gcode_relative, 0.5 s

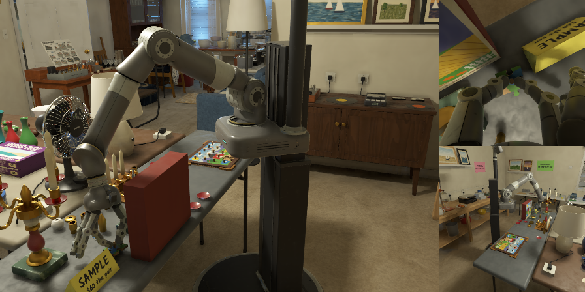R 570 248 47, -15 34 -93, 92 40 0, 8, tips 0 -17 176, 30 112 167, 0 14 177, -30 114 166. Base. Camera 480 1321 722, -22 -92 -34, -97 24 -2

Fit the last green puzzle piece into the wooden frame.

G91 G1 X11.1 Y-49.4 Z44.9 A0.4 B1.0 C1.5 S0.0
M100 (index) 0.0 -5.2 3.5
M100 (ring) 0.0 -5.6 2.9
